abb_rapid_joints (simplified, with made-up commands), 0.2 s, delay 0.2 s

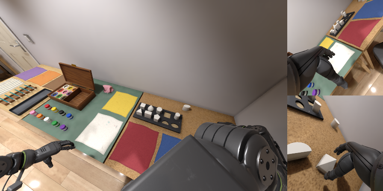R joints -46 26 66 70 90 -59 -70, 52 -655 833, 0 0 -100, 96 -27 0, 68, tips 13 -1 105, 20 79 105, 5 80 106, -8 34 55, -18 33 49. L joints 16 57 -26 114 80 -67 -39, 421 221 963, 0 0 -100, -34 94 0, 81, tips 13 10 103, 18 -89 104, 3 -90 105, -11 -90 102, -24 -88 86. Torso joints 824. Base. Camera 118 -45 1495, 58 -38 -72, -55 -84 0
T_ROB_R: MoveAbsJ [-46.4,26.1,66.0,69.7,89.6,-59.0,-70.1], v10, fine, tool0;
T_ROB_R: g_MoveTo 68.2;
T_ROB_R: Set_thumb [12.5,-1.3,104.6];
T_ROB_R: Set_index [19.5,79.2,105.4];
T_ROB_R: Set_middle [5.2,79.8,105.7];
T_ROB_R: Set_ring [-8.3,34.3,54.8];
T_ROB_R: Set_little [-18.2,33.4,49.4];
T_ROB_L: MoveAbsJ [16.1,56.6,-25.8,113.8,80.5,-67.3,-39.2], v10, fine, tool0;
T_ROB_L: g_MoveTo 80.6;
T_ROB_L: Set_thumb [12.7,10.4,103.3];
T_ROB_L: Set_index [17.7,-89.1,104.2];
T_ROB_L: Set_middle [3.3,-89.6,105.2];
T_ROB_L: Set_ring [-10.5,-90.1,102.1];
T_ROB_L: Set_little [-23.7,-88.0,85.7];
Set_torso [824.5];
Set_base [0.0,0.0,0.0];

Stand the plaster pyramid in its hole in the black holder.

T_ROB_R: MoveAbsJ [-43.7,26.4,64.6,65.3,89.6,-58.1,-73.7], v100, fine, tool0;
T_ROB_R: Set_thumb [12.6,-1.6,104.6];
T_ROB_R: Set_index [19.5,79.5,105.4];
T_ROB_R: Set_middle [5.2,80.1,105.7];
T_ROB_R: Set_ring [-8.3,34.3,54.9];
T_ROB_R: Set_little [-18.2,33.6,49.2];
T_ROB_L: Set_thumb [12.6,10.3,103.3];
T_ROB_L: Set_index [17.7,-89.0,104.3];
T_ROB_L: Set_middle [3.3,-89.5,105.3];
T_ROB_L: Set_little [-23.7,-87.9,85.7];
Set_base [0.0,0.1,0.0];
